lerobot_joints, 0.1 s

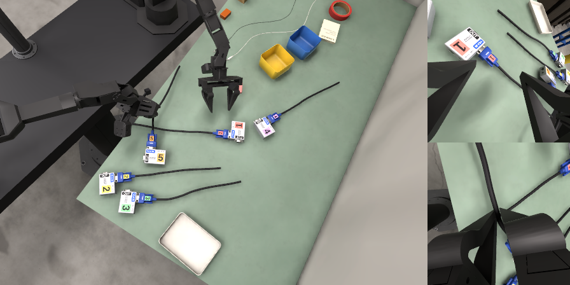R joints 65 50 51 -9 56 139, 355 103 71, 29 31 -91, 89 27 37, 6. L joints 14 17 112 -108 -27 -71, 520 261 100, 47 -57 -68, -52 -80 30, 66. Camera 732 -132 992, -16 30 -94, 78 63 7
{"right_j1.pos": 65.1, "right_j2.pos": 49.6, "right_j3.pos": 50.7, "right_j4.pos": -9.0, "right_j5.pos": 56.0, "right_j6.pos": 139.0, "right_grip.pos": 8, "left_j1.pos": 14.3, "left_j2.pos": 17.2, "left_j3.pos": 112.4, "left_j4.pos": -108.5, "left_j5.pos": -27.2, "left_j6.pos": -71.4, "left_grip.pos": 100}

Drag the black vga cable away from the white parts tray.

{"right_j1.pos": 66.2, "right_j2.pos": 52.0, "right_j3.pos": 50.5, "right_j4.pos": -10.0, "right_j5.pos": 53.5, "right_j6.pos": 140.7, "right_grip.pos": 0, "left_j1.pos": 14.3, "left_j2.pos": 17.2, "left_j3.pos": 112.4, "left_j4.pos": -108.5, "left_j5.pos": -27.2, "left_j6.pos": -71.4, "left_grip.pos": 100}
